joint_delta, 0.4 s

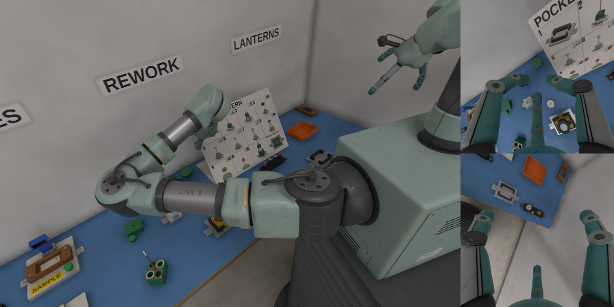R joints 118 59 -72 135 -131 137 -83, 386 -277 390, 49 -9 -87, 23 -94 23, 142, tips 0 -82 147, 71 41 147, -71 41 147. L joints 83 67 -63 132 -162 122 -59, 494 358 281, 62 19 -76, 29 -96 -1, 33, tips 0 25 147, 21 -12 147, -21 -12 147. Torso joints 362. Base. Camera -173 395 717, 76 -16 -63, -29 -95 -10

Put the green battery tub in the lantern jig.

Rt500500500i500500500m500500500 Lt500499499i500500500m500500500 B503477599
